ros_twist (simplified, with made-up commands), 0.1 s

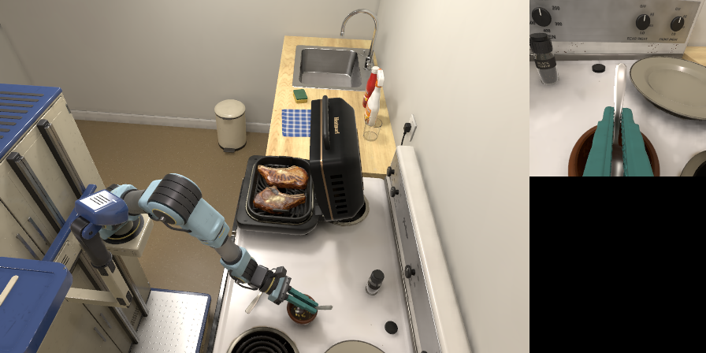R -18 -783 80, -23 -90 -38, -97 24 0, 9. Camera -516 -683 1144, 70 7 -71, 11 -99 0

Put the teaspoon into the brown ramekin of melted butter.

twist: {linear: {x: -0.002, y: 0.000, z: -0.017}, angular: {x: 0.00, y: 0.00, z: 0.00}}
gripper: {position: 0.007}
